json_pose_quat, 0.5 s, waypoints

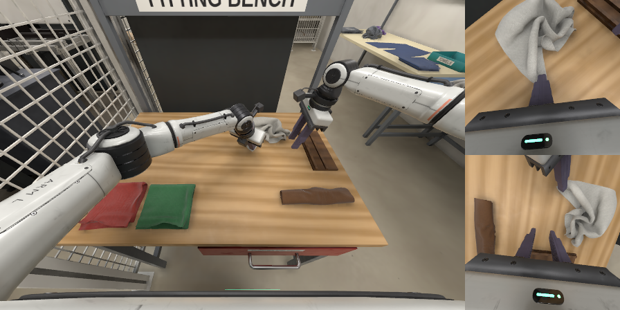R 585 -239 958, 8 14 -99, 100 1 8, 37. L 635 -90 878, 40 -26 -88, -54 -84 0, 0. Base. Head 0 49. Camera 148 0 1374, 66 0 -75, 0 -100 0
{"right": {"position": [0.585, -0.239, 0.958], "rotation": [0.020, -0.700, -0.709, -0.079], "gripper": 0.037}, "left": {"position": [0.635, -0.090, 0.878], "rotation": [0.070, 0.930, -0.274, 0.236], "gripper": 0.000}, "base": [0.000, 0.000, 0.000], "head": [-0.001, 0.850]}

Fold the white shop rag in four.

{"left": {"position": [0.634, -0.088, 0.885], "rotation": [0.065, 0.934, -0.267, 0.228], "gripper": 0.017}, "head": [-0.001, 0.849]}
